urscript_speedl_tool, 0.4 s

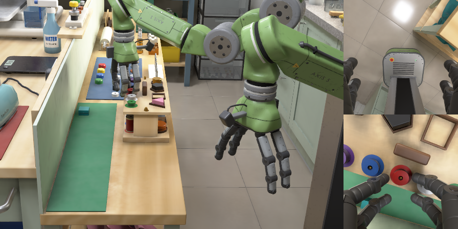R -115 523 1384, 3 100 2, 42 1 -91, 33, tips 18 -24 146, 18 25 146, -18 24 147, -18 -23 146. L 175 474 848, 0 100 0, -58 0 81, 126, tips 18 74 147, 18 -74 147, -18 -74 147, -18 74 147. Base. Camera 636, 2 40 92, 100 -4 0

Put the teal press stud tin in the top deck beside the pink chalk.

speedl(in_tool([-0.001, 0.000, -0.010, 0.00, 0.00, 0.00]), a=5) # right
rq_move(190) # right
set_thumb([0.000, 0.002, 0.000]) # right
set_index([0.000, -0.003, -0.001]) # right
set_middle([0.000, -0.005, -0.001]) # right
set_ring([0.000, 0.004, -0.001]) # right
speedl(in_tool([0.000, 0.000, 0.000, 0.00, 0.00, 0.00]), a=5) # left
rq_move(0) # left
set_thumb([0.000, 0.000, 0.000]) # left
set_index([0.000, 0.000, 0.000]) # left
set_middle([0.000, 0.000, 0.000]) # left
set_ring([0.000, 0.000, 0.000]) # left
set_base([0.000, 0.000, 0.000])
